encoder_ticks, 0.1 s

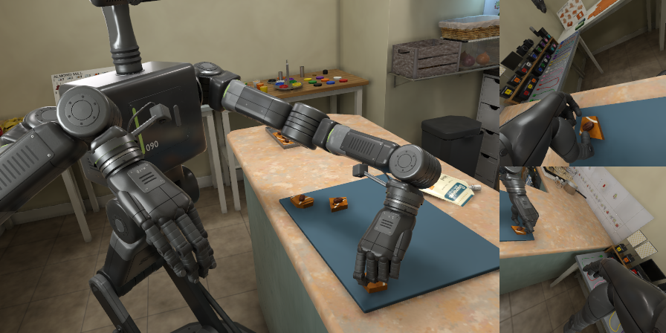R joints 66 64 -40 130 -113 98 -127, 402 -269 1132, 0 0 -100, 100 0 0, 96, tips 15 -12 123, 21 106 124, 4 106 125, -13 107 122, -28 104 102. L joints 73 3 -55 32 89 -82 -78, 586 21 943, 0 -1 -100, 14 99 0, 18, tips 17 -24 107, 17 -70 108, 6 -43 75, -10 -41 66, -21 -39 60. Torso joints 354. Base. Camera 781 -538 1458, -58 69 -42, 79 60 -10
2797,2776,1592,3526,761,3161,606,96,15,-12,123,21,106,124,4,106,125,-13,107,122,-28,104,102,2875,2086,1419,2407,3059,1114,1157,18,17,-24,107,17,-70,108,6,-43,75,-10,-41,66,-21,-39,60,354,0,0,2048

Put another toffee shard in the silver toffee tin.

2797,2776,1592,3526,761,3161,606,96,15,-12,123,21,106,124,4,106,125,-13,107,122,-28,104,102,2866,2098,1419,2436,3058,1114,1171,18,17,-23,107,17,-71,108,7,-43,74,-10,-41,65,-21,-39,59,354,0,0,2048
